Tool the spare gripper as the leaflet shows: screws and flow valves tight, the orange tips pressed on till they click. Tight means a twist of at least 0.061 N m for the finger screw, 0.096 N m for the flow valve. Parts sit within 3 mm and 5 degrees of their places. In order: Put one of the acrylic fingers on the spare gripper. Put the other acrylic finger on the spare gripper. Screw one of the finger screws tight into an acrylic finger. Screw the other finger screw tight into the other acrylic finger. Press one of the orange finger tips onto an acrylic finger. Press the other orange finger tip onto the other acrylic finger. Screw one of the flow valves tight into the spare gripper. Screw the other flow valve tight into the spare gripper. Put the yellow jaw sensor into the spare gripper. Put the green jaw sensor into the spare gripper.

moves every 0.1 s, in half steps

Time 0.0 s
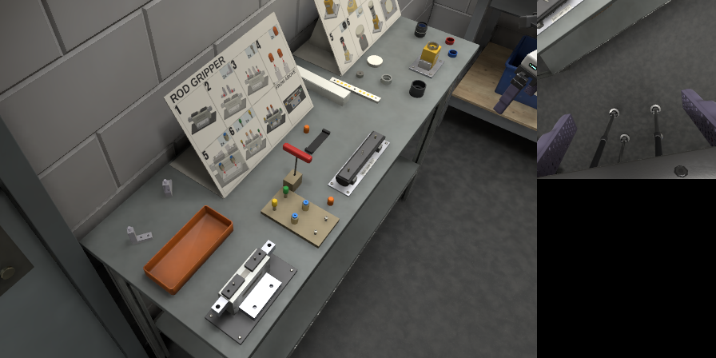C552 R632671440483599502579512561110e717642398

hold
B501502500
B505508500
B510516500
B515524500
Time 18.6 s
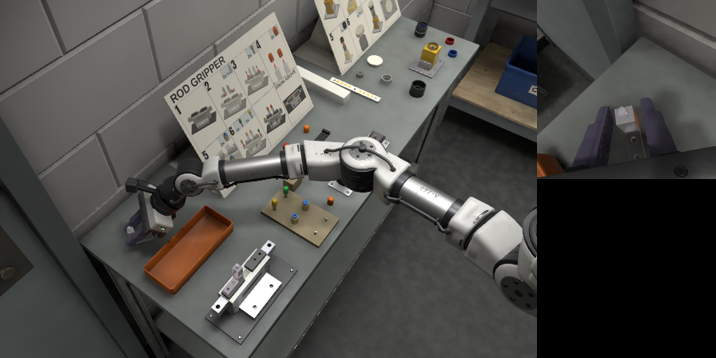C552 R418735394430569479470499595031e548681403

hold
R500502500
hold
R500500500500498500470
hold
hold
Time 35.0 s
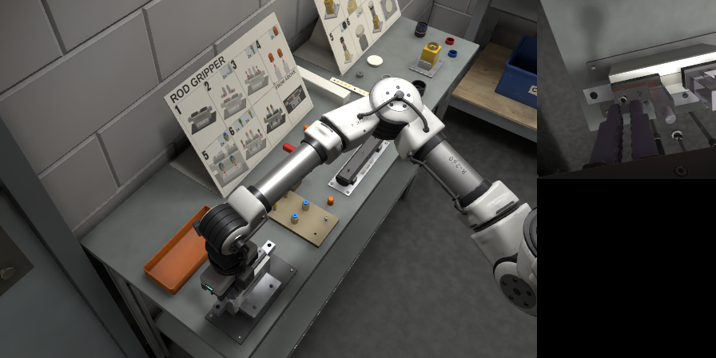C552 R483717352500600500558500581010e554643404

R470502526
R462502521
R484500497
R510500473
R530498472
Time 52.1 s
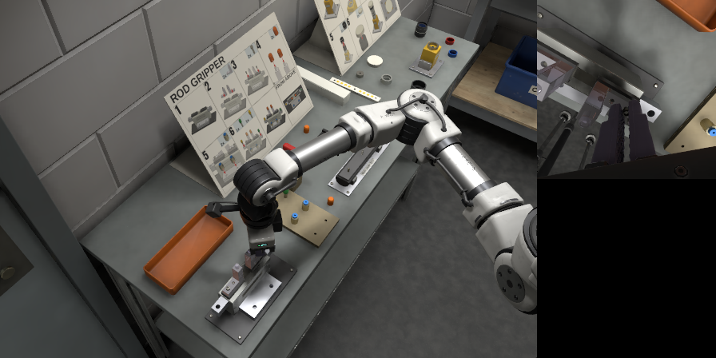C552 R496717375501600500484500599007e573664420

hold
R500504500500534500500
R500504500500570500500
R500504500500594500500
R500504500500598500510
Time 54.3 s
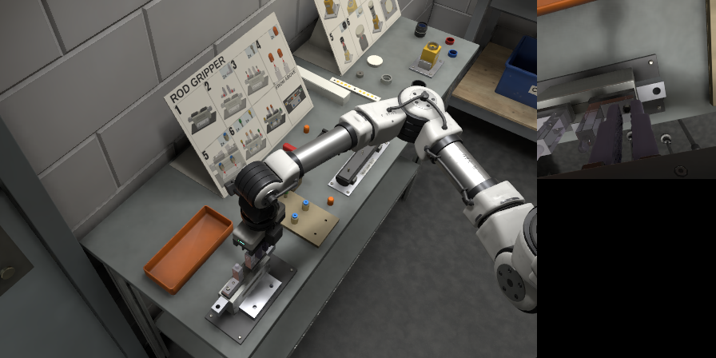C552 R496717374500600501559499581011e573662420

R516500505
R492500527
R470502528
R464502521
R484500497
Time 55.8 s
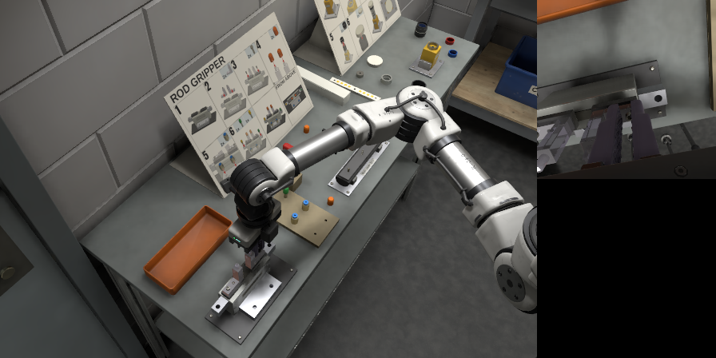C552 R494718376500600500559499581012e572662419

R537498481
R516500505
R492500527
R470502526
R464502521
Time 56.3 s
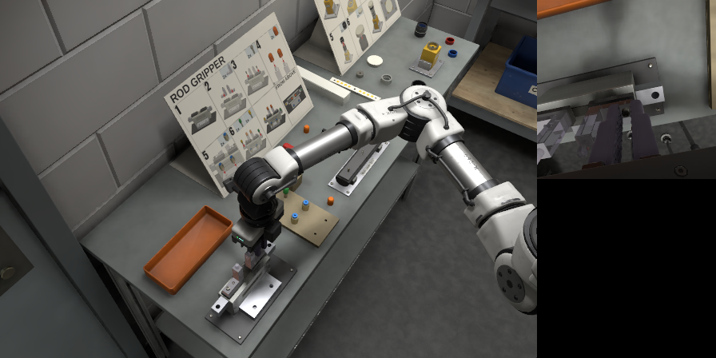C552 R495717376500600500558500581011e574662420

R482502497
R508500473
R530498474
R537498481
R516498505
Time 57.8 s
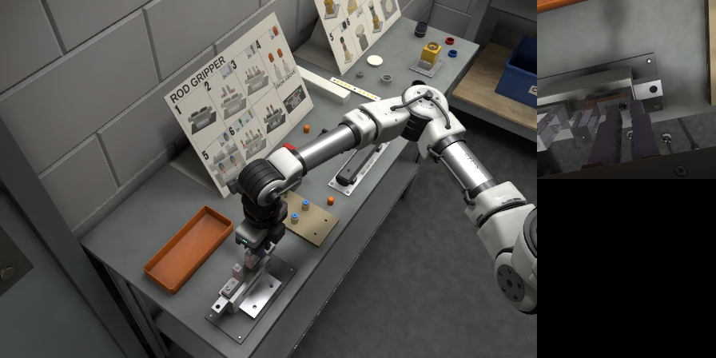C552 R497717375500600499558501581012e575662420

R465502521
R490500503
R515500487
R517500485
R508500493
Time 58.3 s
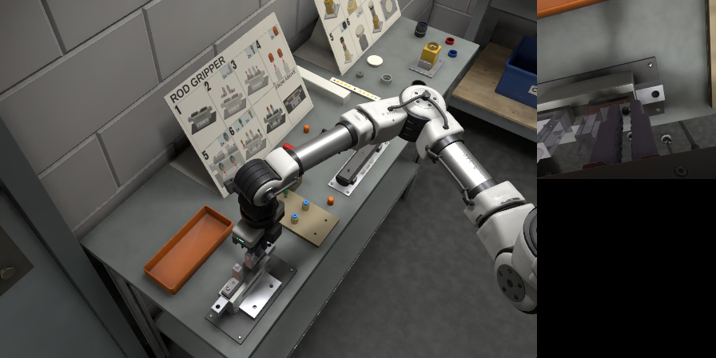C552 R496717375500600500559500581010e574662420

hold
hold
R500500500500468500500
R500500500500434500500
R500500500500414500500
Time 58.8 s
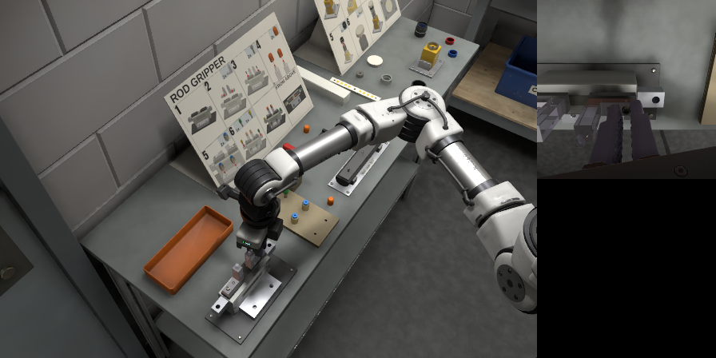C552 R496717375500600500531500595010e573662420

R500500500500408500500e498514500
R500500500500404500500
R500500500498402500500
R500500500500402500500
R500500500500408500490
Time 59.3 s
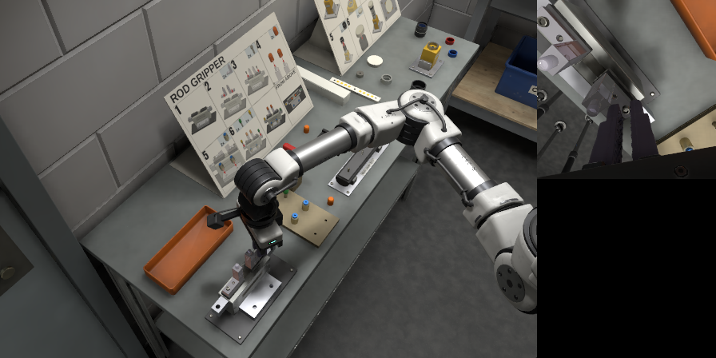C552 R496717375500600500454500589010e573665420

R500500500500434500500
R500500500500464500500
R500500500500486500500
hold
hold
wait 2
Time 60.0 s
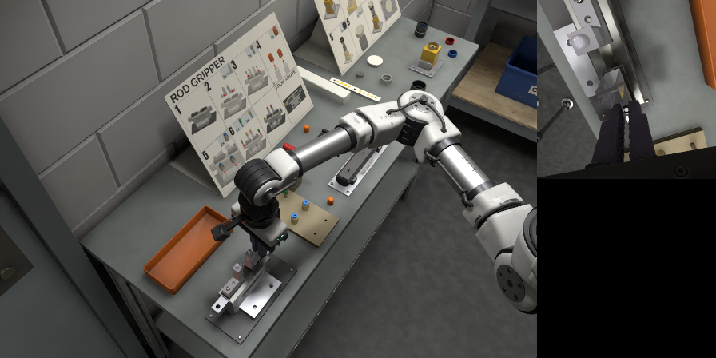C552 R496717375500600500427500569007e573665420

R500500500500522500500
R500500500500548500500e500502500
R500500500500574500500
R500500500500594500500
R500500500500606500500
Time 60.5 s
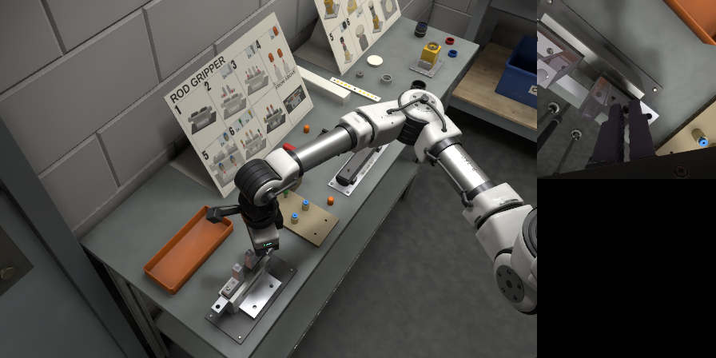C552 R496717375500600500479500598007e573664420

R500500500500608500500
R500500500500608500500e500496500
R500500502500608500500
R500500502500608500500
R500500502500608500500
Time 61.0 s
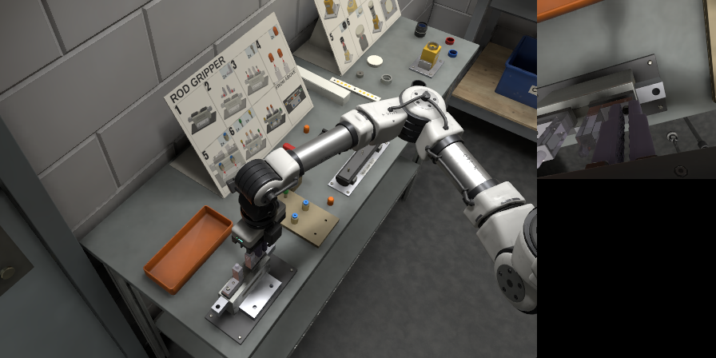C552 R496718375500600500570500571007e574662420

R500500502500608500500
R500500502500606500500
R500500502500586498500
R500500502500562498510
R500500502502534500506
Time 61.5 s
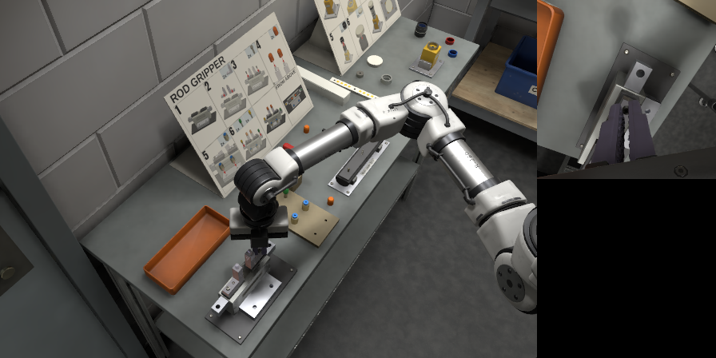C552 R496718375500600499600500502010e574659420

hold
R500500500500502500500
hold
hold
hold
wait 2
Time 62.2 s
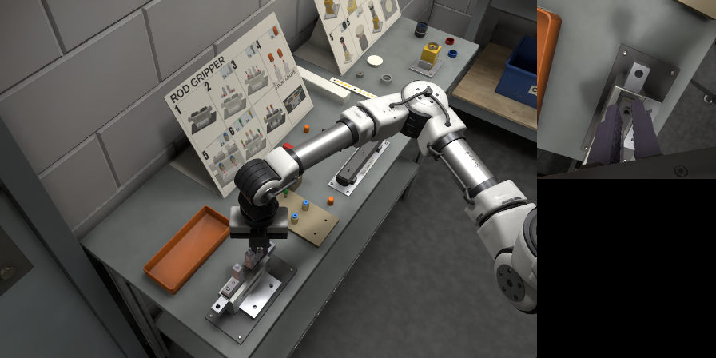C552 R496717375500600500600500500013e574659420

R500500500500464500500
R500500500500430500500e500514502
R500500500500408500500
R500500500500400500500
R500500500500396500500
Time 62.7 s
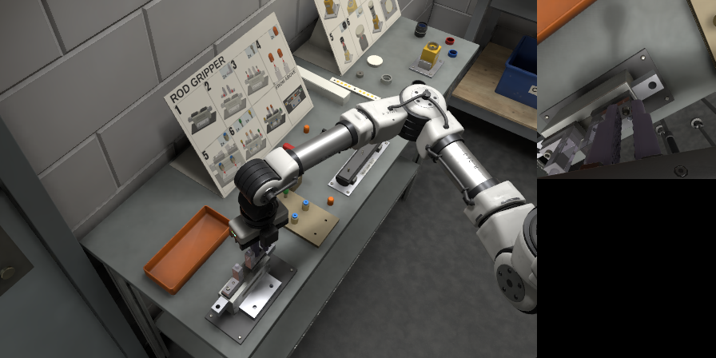C552 R496718375500600500582500558013e574661420

R500500500500394500500
R500500500500394500500
R500500500500394500500e498514500
R500500500500394500500
R500500500500394500500
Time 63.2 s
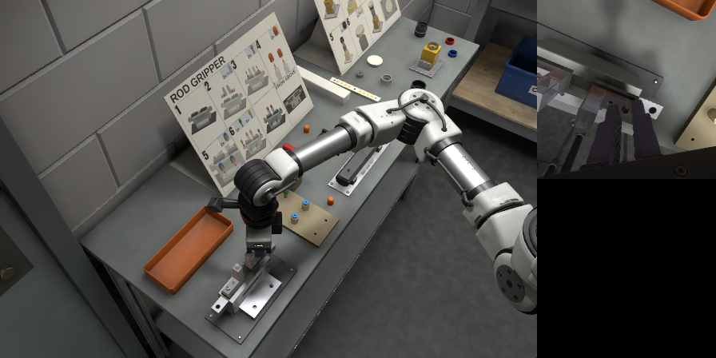C552 R496718375501600500489500599013e573664420

R500500500500394500500
R500500500498394500500
R500500500498396500500e498516500
R500500500500396500500
R500500500500394500500
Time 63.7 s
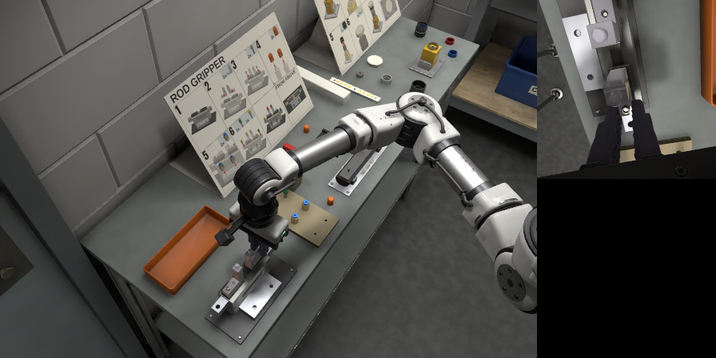C552 R496717375501600500412501547013e573666420

R500500500500394500500
R500500500500394500500
R500500500500394500500
R500500500500394500500e498512500
R500500500500396500500
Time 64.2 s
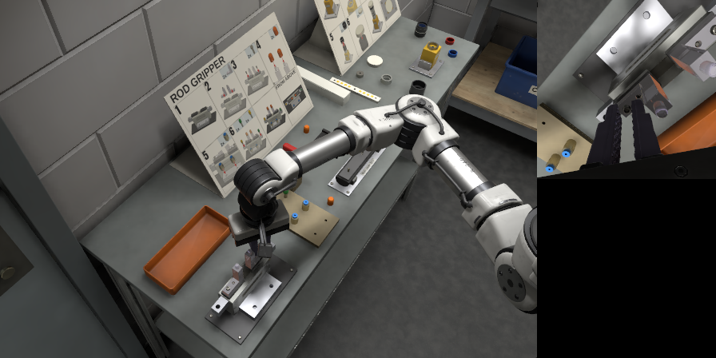C552 R496717375501600500411500453013e573668420

R500500500500396500500
R500500500500394500500
R500500500500394500500
R500500500500394500500e500508500
R500500500500394500500
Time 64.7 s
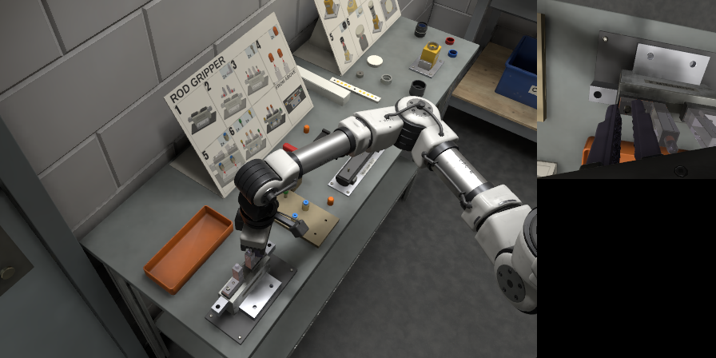C552 R496718375500600500488500401013e573669420

R500500500500400500487
R500500500500430500500
R500502500500462500500
R500500500500484500500
R500500500
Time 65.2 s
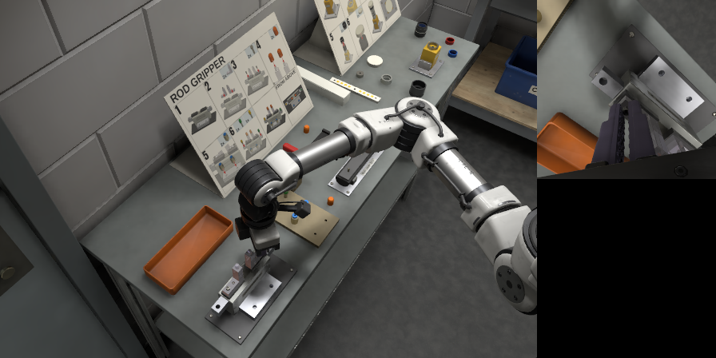C552 R496718375500600500533500406007e573669420

hold
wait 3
R500500500502524500500
R500500500502550500500
R500500500500578500500
R500500500500600500500e498502500
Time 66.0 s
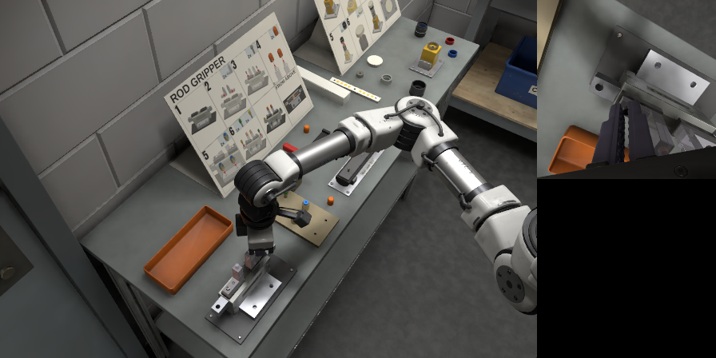C552 R496718375500600500500500400007e573669420

R500500502500610500500
R500500502500612500500
R500500502500612500500
R500500502500614500500
R500500502500614500500
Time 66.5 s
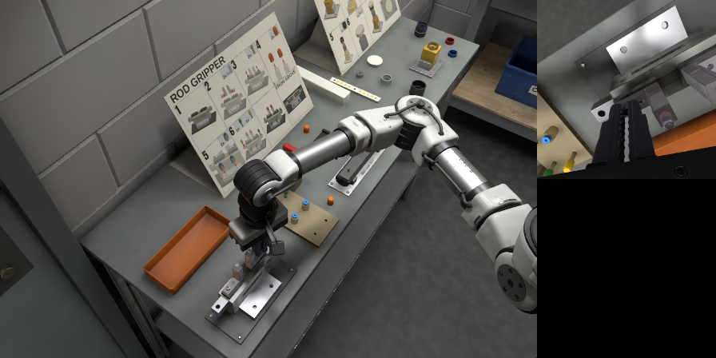C552 R496718375501600500415500448007e573668420

R500500502502612500500
R500500502502612500500
R500500502502614500500e500500500
R500500502500614500500
R500500502500612500500
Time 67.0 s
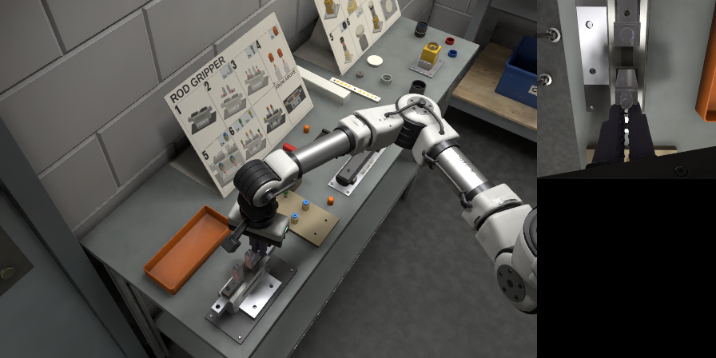C552 R496718375501600500407501538007e573667420

R500500502500612500500
R502500502502614500500
R502500502502614500500
R500500502500614498500
R500500500500614500500
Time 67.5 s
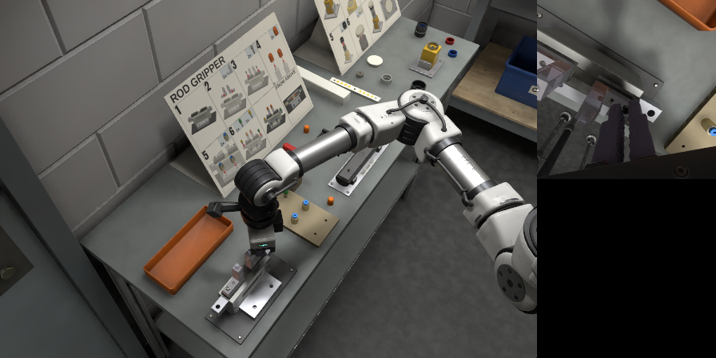C552 R496718375500600500485500599007e573664420

R498500500502614500500
R500500502500612500500
R500500502500612500500
R500500502502614500500e502490500
R500500502502614500500
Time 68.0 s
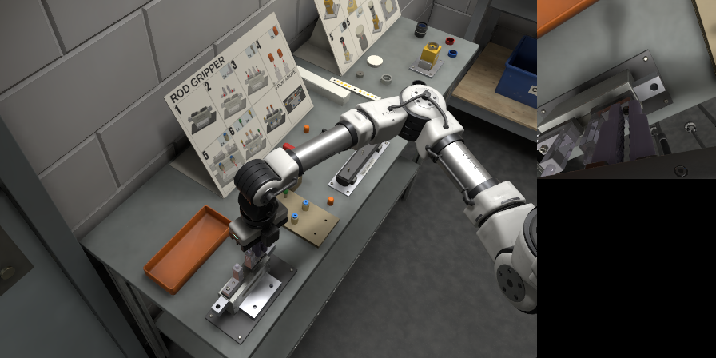C552 R496718375500600500583500555007e574661420

R500500500500614500500
R502500500500614500500
R502500500500612500500
R500500500500608500500e498494498
R500500500500590500500
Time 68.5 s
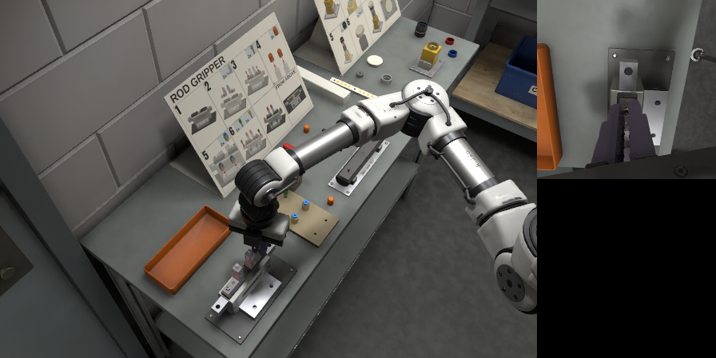C552 R496718375500600500594500466007e574658419

R500500500500566500510
R500500500500536500506
R500500500500514500500
hold
hold
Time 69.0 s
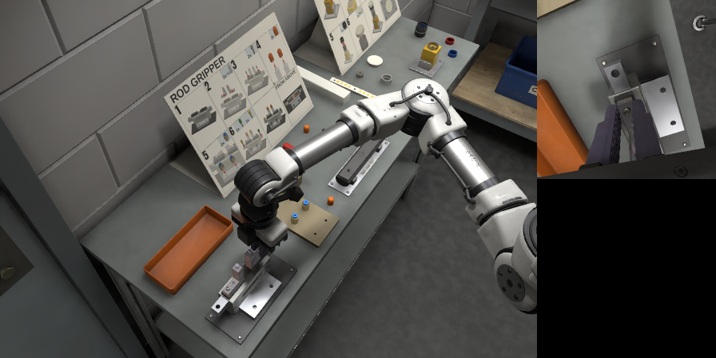C552 R496718375500600500573500431014e574657419

hold
hold
hold
R500500500500470500500
R500500500500438500500
R500498500500420500500
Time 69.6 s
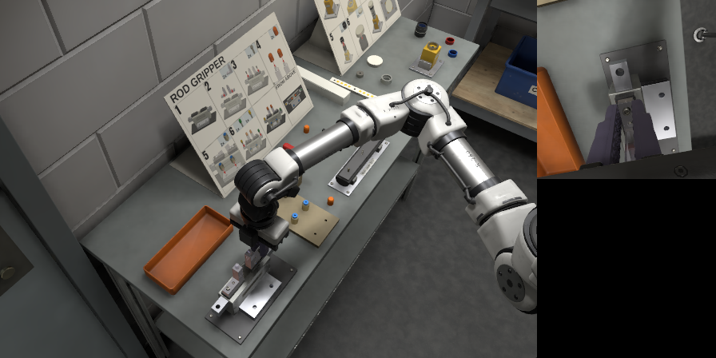C552 R496718375500600500586500449013e574658419

R500498500500412500500
R500500500500410500500
R500502500500408500500
R500502500500408500500e500516502
R500500500500414500487
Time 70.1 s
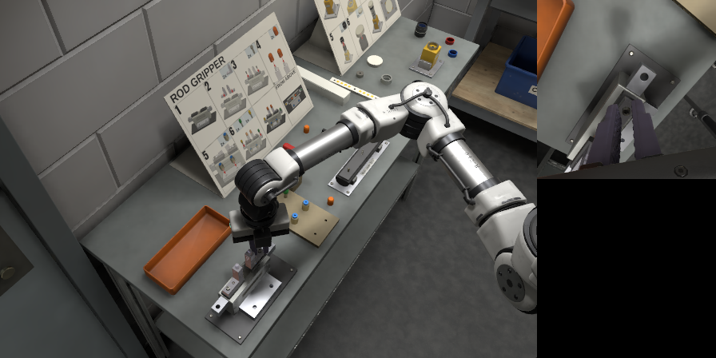C552 R496718375500600500598500520013e574660420

R500498500500438500500
R500498500500466500500
hold
hold
hold
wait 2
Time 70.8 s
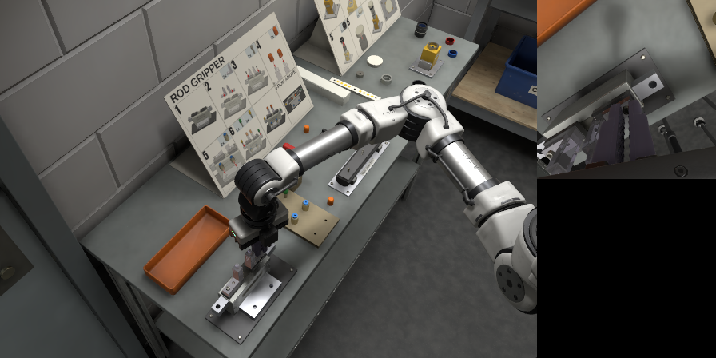C552 R496717375500600500583500556007e574661420

R500500500500516498500
R500500500500536498500
R500500500500556500500
R500500500500570500500
R502500500500562500500
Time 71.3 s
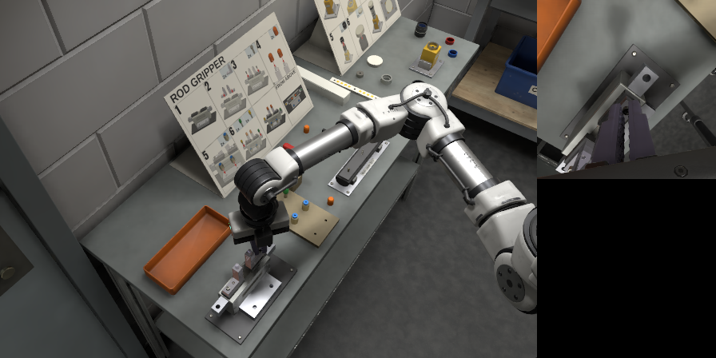C552 R496717375500600500598500522007e574660420

R500500500500546500510e500500500
R500500500500524500507
R500500500500508500500
hold
hold
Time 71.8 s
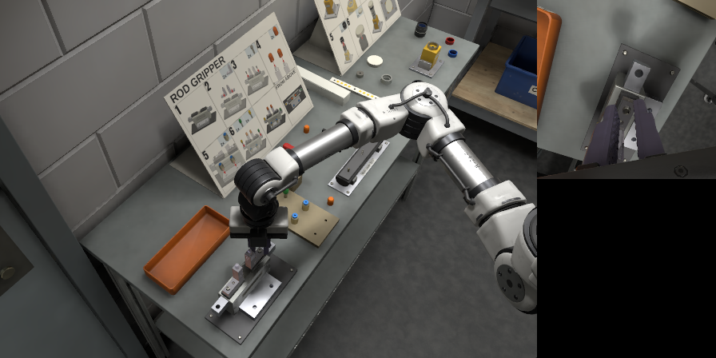C552 R496717375500600500600500500017e574660420

hold
hold
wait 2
R500488500
R500470502
R503448508502498500500
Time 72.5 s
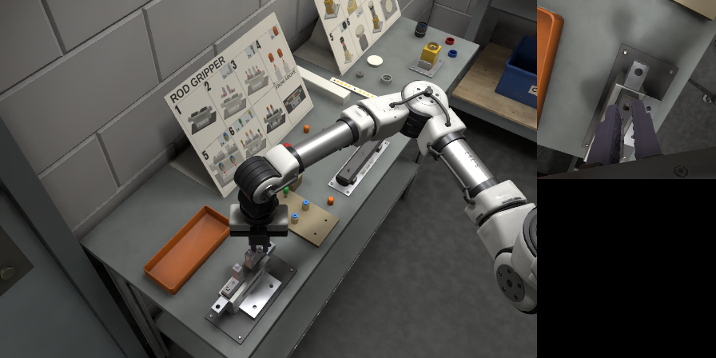C552 R496714375500600500600500500014e574658420

R507436515506492502525
R515458537512482505500
R521492559521474506500
R526514570523470506500
R526520570523470506500
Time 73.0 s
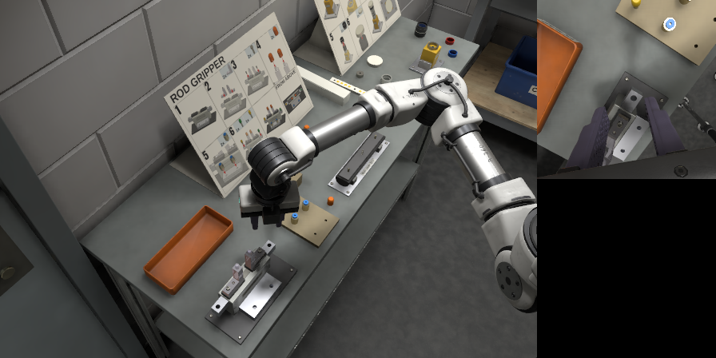C552 R500707384496599511599502515039e582652421

R525522568523470508500
R525520566525470508500
R529520564525468510500e567508515
R533520560523468510500
R536520553521470512500
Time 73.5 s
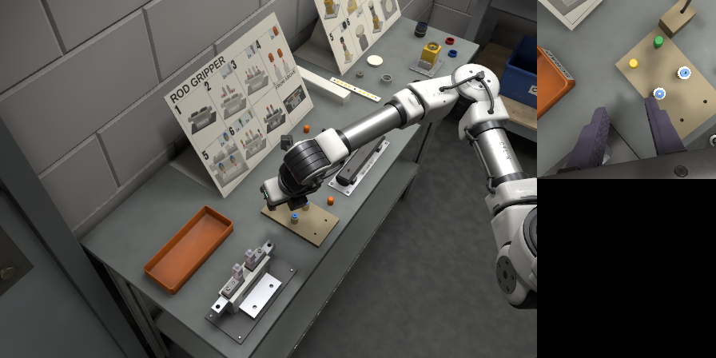C552 R507712402483594529590503543039e600653425

R540520549521470512500
R544520545519470515500
R547520540517470517500
R551520534517468517500
R554520530517468517500
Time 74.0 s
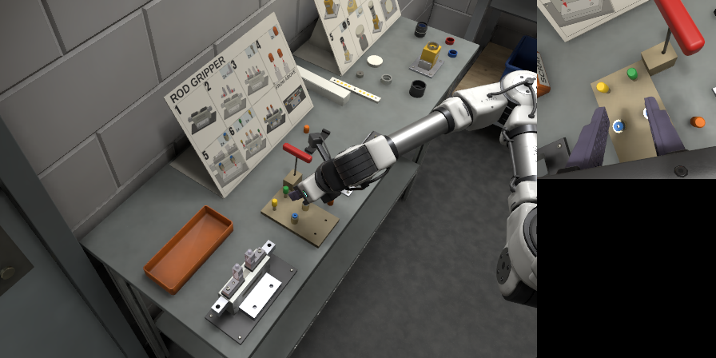C552 R519718414462584537574504567039e627657425

R556518526517470519500
R558518522516470519500
R560518519516470519500
R558520520516470519500e619522433
R551530516513474517500
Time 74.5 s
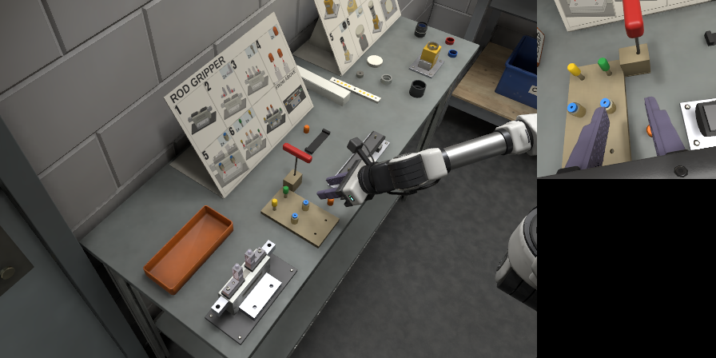C552 R534723420438570535552502586039e660665412

R541540513509480513500
R523540508505488508500
R506534504
R500520500
R500508500
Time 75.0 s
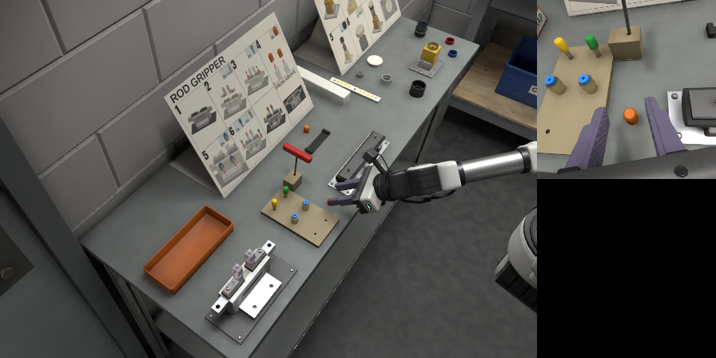C552 R541732423429563531540500592039e670673404

hold
hold
R498506500500500500490
R494514502
R492524505
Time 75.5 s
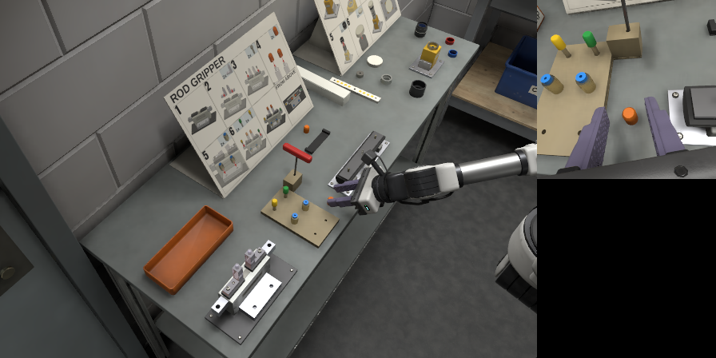C552 R540734423429563531540500592033e669675405

R490530505502500498500
R490528505
R492518503e492514507
Re494502504
R500504500
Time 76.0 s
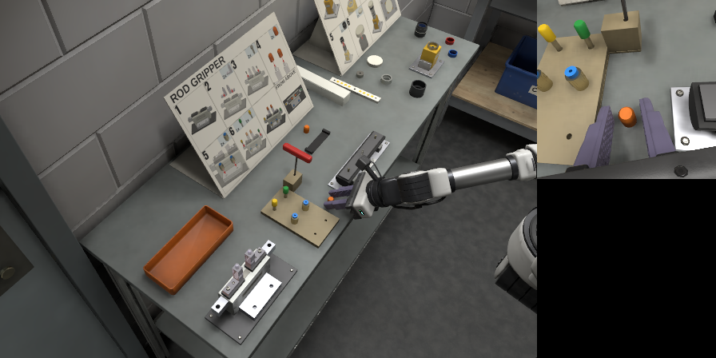C552 R539739424429564531540499592029e667680406

hold
R500500500500500500472
hold
R500500500
hold
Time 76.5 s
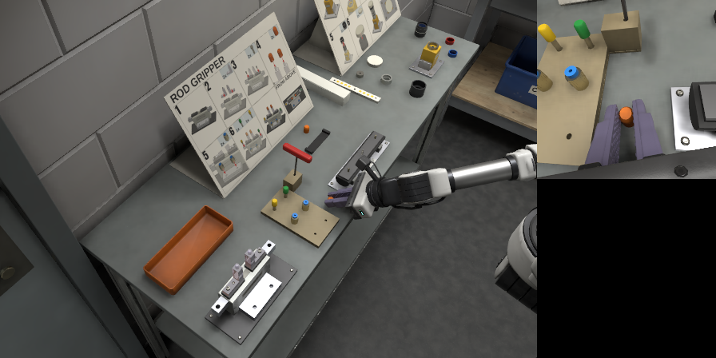C552 R539739424429563531540499592015e667680406

hold
hold
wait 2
R500490500
R500472500500502500500
R500444502
